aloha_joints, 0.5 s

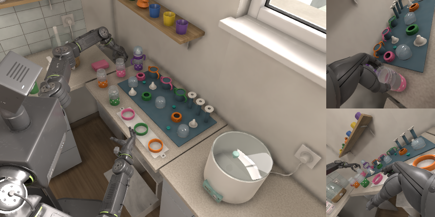R joints 48 14 -85 99 104 -12 29, 317 231 92, -64 76 -14, 77 64 0, 81, tips 13 -10 103, 18 89 104, 3 90 105, -11 90 102, -24 88 86. L joints 105 108 -102 47 117 -68 -62, 225 777 114, 0 0 -100, -100 -9 0, 43, tips 13 -10 105, 20 -66 105, 5 -65 105, -8 -34 55, -18 -33 50. Torso joints 748. Base. Camera 495 -493 1028, 1 70 -72, 100 4 5
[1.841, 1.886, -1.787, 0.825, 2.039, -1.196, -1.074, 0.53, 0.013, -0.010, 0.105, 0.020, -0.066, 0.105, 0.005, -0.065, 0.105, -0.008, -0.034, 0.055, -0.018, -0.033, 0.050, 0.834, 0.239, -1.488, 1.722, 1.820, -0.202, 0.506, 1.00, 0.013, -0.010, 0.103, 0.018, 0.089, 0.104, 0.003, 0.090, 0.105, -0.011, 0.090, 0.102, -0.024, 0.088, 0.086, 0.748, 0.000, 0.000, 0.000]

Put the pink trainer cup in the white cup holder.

[1.699, 2.003, -1.520, 1.320, 1.851, -1.188, -0.646, 0.32, 0.015, -0.031, 0.102, 0.019, -0.056, 0.104, 0.005, -0.055, 0.103, -0.008, -0.034, 0.051, -0.018, -0.033, 0.046, 0.834, 0.239, -1.488, 1.722, 1.820, -0.202, 0.507, 1.00, 0.013, -0.010, 0.103, 0.018, 0.089, 0.104, 0.003, 0.090, 0.105, -0.011, 0.090, 0.102, -0.024, 0.088, 0.086, 0.748, 0.000, 0.000, 0.000]
